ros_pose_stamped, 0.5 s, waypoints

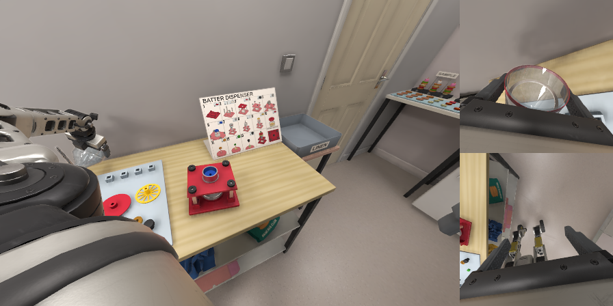R 365 -172 330, 0 0 -100, 0 -100 0, 110. L 146 857 115, -1 54 -84, 50 -73 -47, 104. Base. Head 39 39. Camera 107 54 529, 60 49 -63, 63 -78 0
right_pose: {position: {x: 0.3653, y: -0.1722, z: 0.3296}, orientation: {x: -1.000, y: 0.000, z: 0.000, w: 0.000}}
right_gripper: {position: 0.1100}
left_pose: {position: {x: 0.1465, y: 0.8574, z: 0.1154}, orientation: {x: -0.926, y: -0.250, z: -0.068, w: 0.274}}
left_gripper: {position: 0.1043}
base: {forward: 0.0000, left: 0.0000, turn_left: 0.000}
head: {pan: 0.678, tilt: 0.682}

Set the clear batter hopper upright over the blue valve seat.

right_pose: {position: {x: 0.3653, y: -0.1723, z: 0.3296}, orientation: {x: -1.000, y: 0.000, z: 0.000, w: 0.001}}
left_pose: {position: {x: 0.2126, y: 0.7574, z: 0.2036}, orientation: {x: -0.946, y: -0.068, z: -0.276, w: 0.157}}
left_gripper: {position: 0.0940}
